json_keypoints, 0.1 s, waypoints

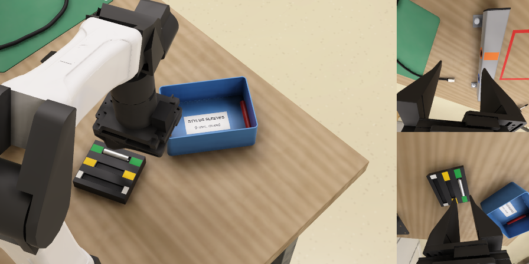R 292 -196 871, 3 -1 -100, 98 21 3, 25. L 398 294 923, -1 -4 -100, -8 100 -4, 75. Camera -72 -582 1681, 45 30 -84, 56 -83 1
{"right": {"points": [288.9, -195.4, 991.0, 270.4, -200.9, 870.5, 314.4, -191.3, 871.7]}, "left": {"points": [399.3, 298.8, 1042.9, 393.7, 341.7, 921.3, 401.6, 247.1, 924.7]}}

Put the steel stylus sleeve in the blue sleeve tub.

{"right": {"points": [291.0, -194.6, 957.1, 269.4, -199.8, 837.1, 313.1, -189.1, 837.1]}}
